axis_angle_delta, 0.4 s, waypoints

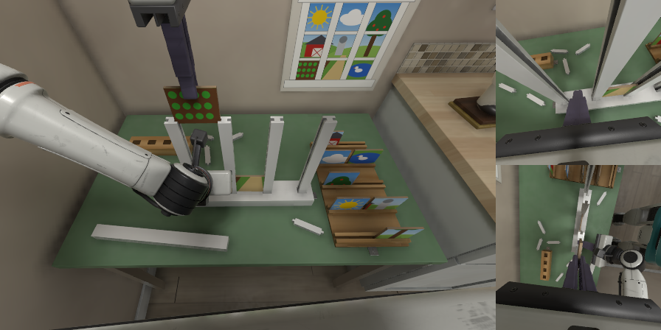R 477 65 1126, 0 0 -100, -100 7 0, 5. L 465 64 864, 60 -5 -80, -8 -100 0, 0. Base. Head -5 53. Camera 144 -6 1340, 60 -5 -80, -9 -100 0

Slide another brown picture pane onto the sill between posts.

right position: 0.0 0.1 -12.5; gripper: 0.0
left position: 0.0 0.0 0.0; gripper: 0.0
base: 0.0 0.0 0.0
head: 0.1 0.0
